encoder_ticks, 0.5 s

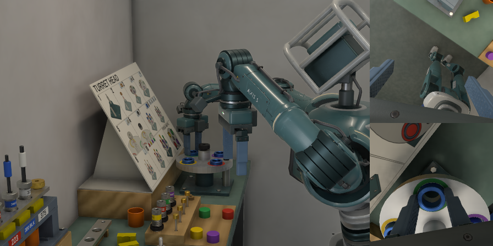R joints 104 62 -102 80 -84 92 -127, 502 -424 1097, 1 0 -100, -58 -81 0, 39. L joints 159 71 -116 118 129 -115 71, 279 320 1293, 0 0 -100, 34 -94 0, 110. Torso joints 482. Base. Camera 152 1551 1670, 18 -96 -23, -98 -18 -1
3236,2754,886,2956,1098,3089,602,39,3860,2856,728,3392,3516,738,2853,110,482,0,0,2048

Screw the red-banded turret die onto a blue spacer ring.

3241,2753,888,2955,1099,3097,602,49,3860,2856,728,3392,3516,738,2853,110,482,0,0,2048
